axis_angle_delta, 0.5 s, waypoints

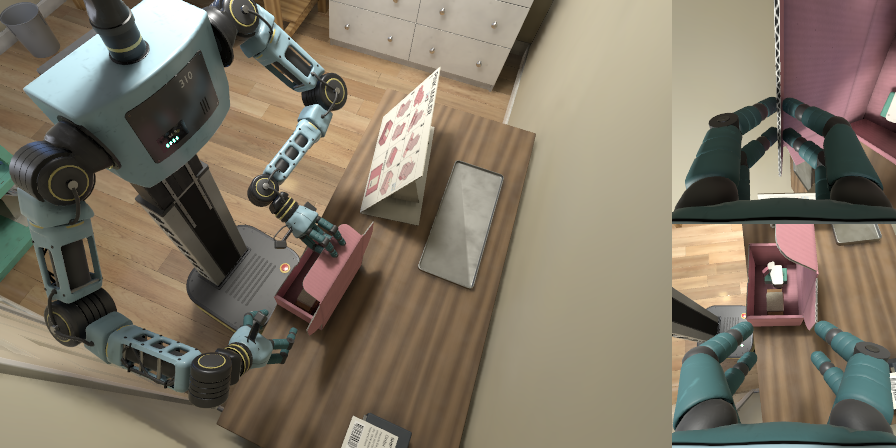R 455 -215 243, 1 64 -77, 100 0 2, 60, tips 18 -38 131, 19 38 131, -19 38 131, -19 -39 131. L 461 25 234, 90 1 -44, -44 -1 -90, 1, tips 19 5 130, 19 -12 131, -19 -11 131, -19 5 130. Base. Camera 668 -311 1113, -24 40 -89, 85 53 0

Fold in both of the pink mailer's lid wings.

right position: 0.0 0.0 0.0; gripper: 6.0; thumb: 0.0 -0.1 0.0; index: 0.0 0.0 0.0; middle: 0.0 0.1 0.0; ring: 0.0 0.0 0.0
left position: -0.1 0.0 0.2; rotation: -0.40 0.91 -0.12 0.3; gripper: 2.4; thumb: 0.0 1.4 0.1; index: 0.0 -0.9 -0.1; middle: 0.0 -1.0 -0.1; ring: 0.0 1.5 0.1
base: 0.0 0.0 0.1
